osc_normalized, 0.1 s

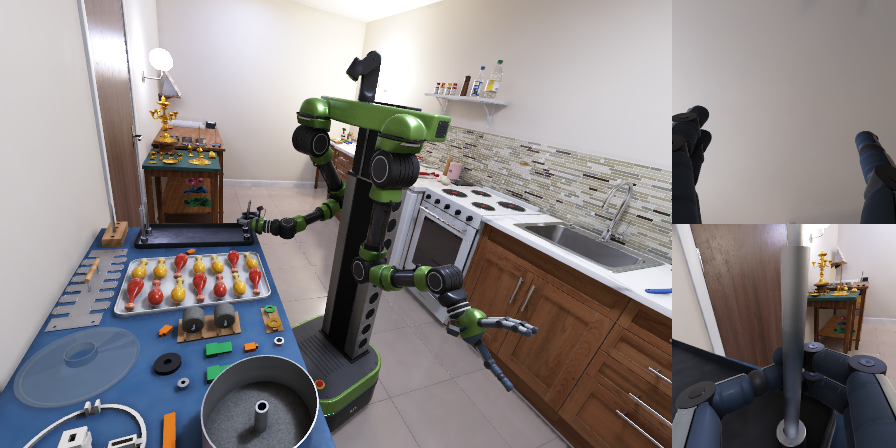R 274 -420 80, 20 -98 -1, -98 -20 1, 0, tips 0 0 125, 12 0 128, -12 0 128. L 191 731 190, 22 97 8, 2 8 -100, 126, tips 0 75 145, 12 -74 147, -12 -74 147. Base. Camera 864 795 652, -65 -66 -39, -75 65 15

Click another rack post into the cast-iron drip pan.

[0.000, 0.000, 0.000, 0.000, 0.000, 0.000, 1.00, 0.000, -0.008, -0.002, 0.000, 0.000, 0.000, 0.000, 0.000, 0.000, 0.000, 0.000, 0.000, 0.000, 0.000, 0.000, -1.00, 0.000, 0.000, 0.000, 0.000, 0.000, 0.000, 0.000, 0.000, 0.000, 0.000, 0.000, 0.000]
